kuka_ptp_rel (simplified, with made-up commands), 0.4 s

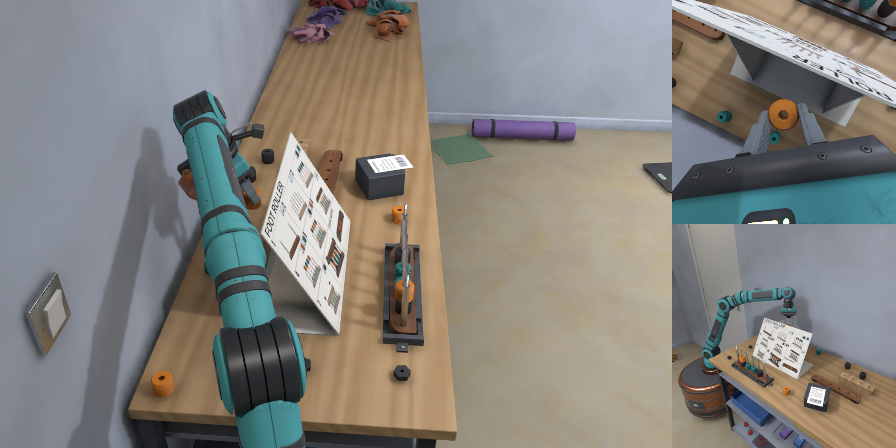R joints 51 24 58 -23 91 -107, 531 -706 1085, -23 -33 -92, -82 58 -1, 38. Base. Camera -80 284 1824, 31 -75 -58, -92 -38 0

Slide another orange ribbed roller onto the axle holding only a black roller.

PTP_REL {A1 2.30, A2 -0.76, A3 -6.48, A4 -1.19, A5 9.32, A6 2.75}
GRIP(0.0)
